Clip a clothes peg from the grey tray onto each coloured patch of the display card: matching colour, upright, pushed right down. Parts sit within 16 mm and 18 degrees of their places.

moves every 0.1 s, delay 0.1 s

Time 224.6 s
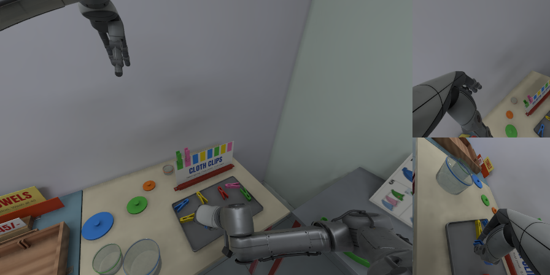C533 R504663346506595529408494539000t517538633i517562634m507547572r489545564e610616311 L448525375500600500533500406104t509510633i525388635m507387635r489387631e398514294

R498460516487506511500t501516495i503484494m500500497r500501497
R498462519487506511500t500516495m500501497r500501498
R498464522487506511500t500516494r500501499
R498466525487506510500t501518494m500501499
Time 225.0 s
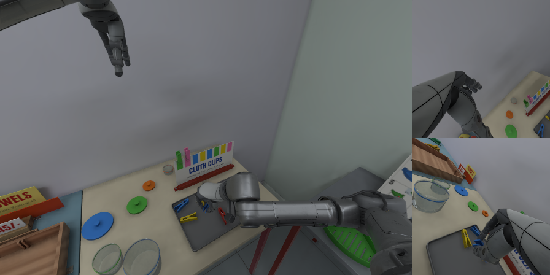C533 R503646353492599509414488549003t516537634i518563635m507548568r489546560e615604317 L448525375500600500533500406104t509510633i525388635m507387635r489387631e398514293

R498468527487506510500t501518494
R497470529487506511500t501517494
R497472531488506511500t501517494
R497474533488506511500t501518494
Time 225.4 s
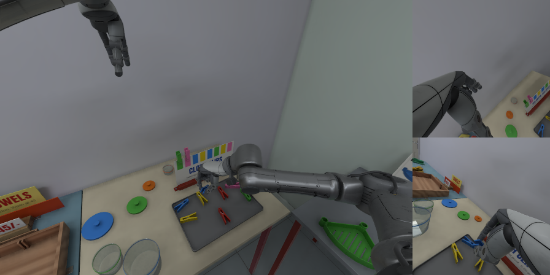C533 R501633365476597491420486559003t516537633i518563635m507548568r489546560e616592323 L448525375500600500533500406104t509510633i525388635m507387635r489387631e398514293

R496477533487506511500t501518494
R496480535487507511500t501518494
R496482536488507511500t501518494
R495484537488506511500t502518494
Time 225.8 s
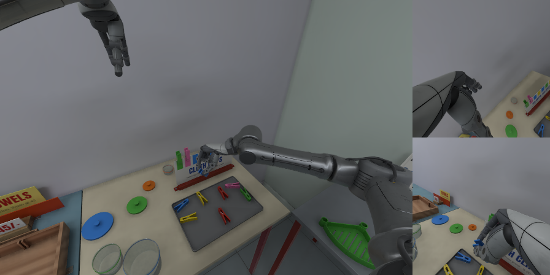C533 R499623380459588475429486569003t516537634i518563635m507548568r489546560e614585328 L448525374500600500533500406104t509510633i525388635m507387635r489387631e398514293

R495486538488506511500t502520492i502482492
R495489539487506511500t502520492
R494492539487507511500t501517494i502484494
R493495539488507510500t501518493i503482493
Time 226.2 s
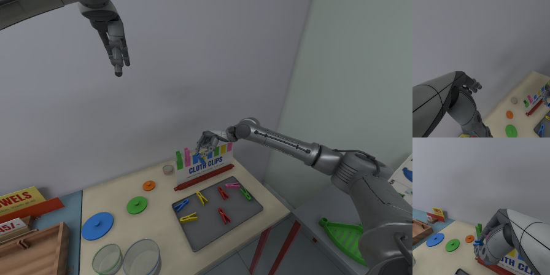C533 R496617398442573463438490577001t517538633i517563634m507548568r489546560e606586334 L448525374500600500533500406104t509510633i525388635m507387635r489387631e398514293

R493497538488506510500t502522491i504478490
R493499534488506511500t501518493i503481492
R493502529488507510500t501518493
R494504521490506508500t502521491i503478490
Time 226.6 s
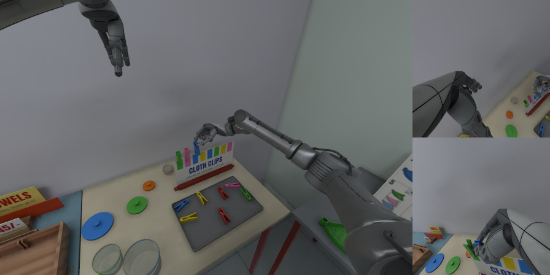C534 R493616414428554457446496584000t517539633i517562634m507548568r489546560e592590339 L448525374500600500533500406104t509510633i525388635m507387635r489387631e398513293

R496503513492504507500t502526489i505474488
R497501505496503504500t502525489i503475488
Rt501515495i498484493m500501499r500501499
Rt501514495i500487494
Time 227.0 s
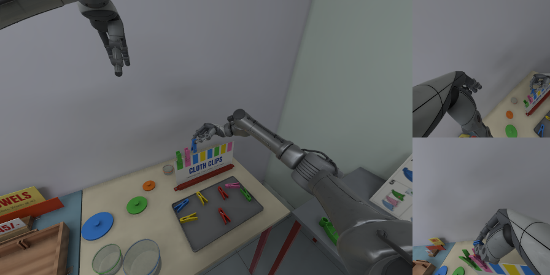C534 R491617419422543455451500587000t517540632i519561634m507548568r489547560e583593341 L448525374500600500533500406104t509510633i525388635m507387635r489387631e398513293

Rt501514495
Rt502515494i501485494
Rt502516494m500499501r500499501
Rt502516494
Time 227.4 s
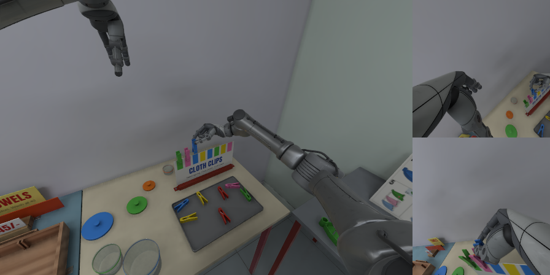C533 R491617420422544456451500587003t517538633i517564634m507549567r489547559e584593341 L448525374500600500533500406104t509510633i525388635m507387635r489387631e398513293

Rt502516494
R500500498t502516494
R501504498501501500500t502516494
R501508498501502501500t502516494e498503499
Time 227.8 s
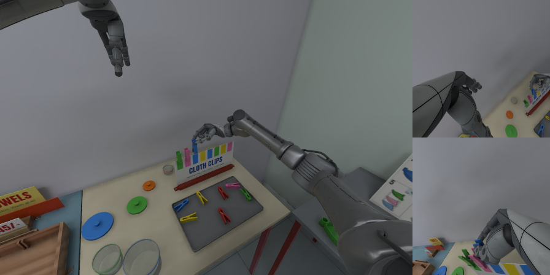C533 R491618420422544456451500587003t516537633i517564635m507548568r489546560e584593341 L448525374500600500533500406104t509510633i525388635m507387635r489387631e398513293

R501511498t502516494
R500512498t502517494
R499513498t502517494
R499512498t502517494
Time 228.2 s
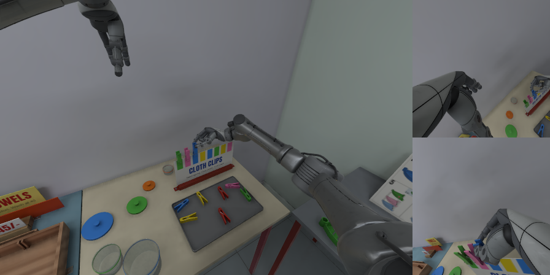C533 R491623420421543458452499588003t516537633i517564635m507548568r489546560e584595340 L448525374500600500533500406104t509510633i525388635m507387635r489387631e398513293

R499509498t502517494 L499499498
R500505498t501508497i502491497
R500502498t500501500i500499500
Rt500500499i500500499
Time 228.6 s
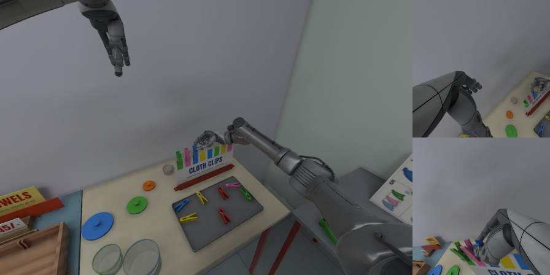C533 R491627420420543458453499588006t516535633i517566635m507548568r489546560e582597339 L448525374500600500533500406104t509510633i525388635m507387635r489387631e398513293

R499499498t501503499i500498499
Rt500503499i500498499
Rt500502499
Rt500499500i500502500
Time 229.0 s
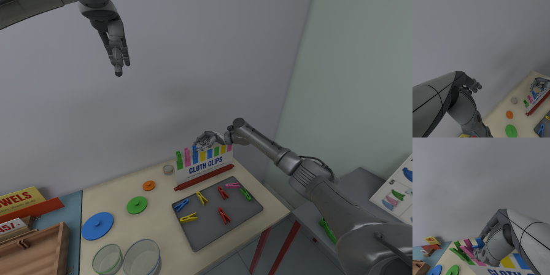C533 R491627420421543458453499588010t516532633i516568635m507548568r489546560e582597339 L448525374500600500533500406104t509510633i525388635m507387635r489387631e398513293

Rt499494500i500506500m500500502r500498505
Rt499493501i500508500m500499508r500497507
Rm499499506r500497507
Rt500498500i500502500m499500507r500499506
R499497497m500500506
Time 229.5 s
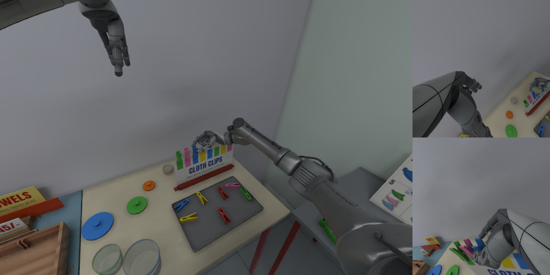C533 R491627420421543458453499588020t514526634i516576635m507547574r489543567e582597339 L448525374500600500533500406104t509510633i525388635m507387635r489387631e398513293

Rm500500502
Rm500500502r500500501
Rm500500502
Rm500500502
R500497498
